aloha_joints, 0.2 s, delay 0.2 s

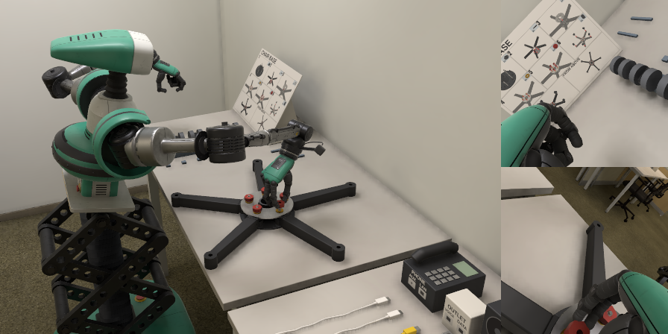R joints 120 47 -119 85 111 -111 -164, 477 -316 74, 1 -3 -100, -94 -33 0, 22, tips 15 26 124, 23 63 125, 6 63 125, -10 43 55, -22 42 51. L joints 110 123 -80 124 104 -69 -14, 356 462 182, 1 1 -100, -97 26 -1, 21, tips 17 -22 107, 17 -72 108, 7 -44 75, -9 -40 66, -22 -39 60. Torso joints 166. Base. Camera -115 -1652 954, 31 83 -46, 93 -37 -3
[1.928, 2.145, -1.392, 2.167, 1.814, -1.205, -0.239, 0.22, 0.017, -0.022, 0.107, 0.017, -0.072, 0.108, 0.007, -0.044, 0.075, -0.009, -0.040, 0.066, -0.022, -0.039, 0.060, 2.098, 0.819, -2.075, 1.492, 1.943, -1.939, -2.867, 0.23, 0.015, 0.026, 0.124, 0.023, 0.063, 0.125, 0.006, 0.063, 0.125, -0.010, 0.043, 0.055, -0.022, 0.042, 0.051, 0.166, 0.000, 0.000, 0.000]

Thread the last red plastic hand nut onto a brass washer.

[1.927, 2.143, -1.392, 2.167, 1.813, -1.205, -0.237, 0.22, 0.016, -0.022, 0.107, 0.017, -0.071, 0.108, 0.006, -0.044, 0.075, -0.010, -0.040, 0.065, -0.021, -0.039, 0.059, 2.078, 0.805, -2.080, 1.479, 1.935, -1.933, -2.855, 0.07, 0.016, 0.039, 0.121, 0.022, 0.057, 0.124, 0.006, 0.057, 0.123, -0.010, 0.043, 0.055, -0.021, 0.042, 0.051, 0.166, 0.000, 0.000, 0.000]
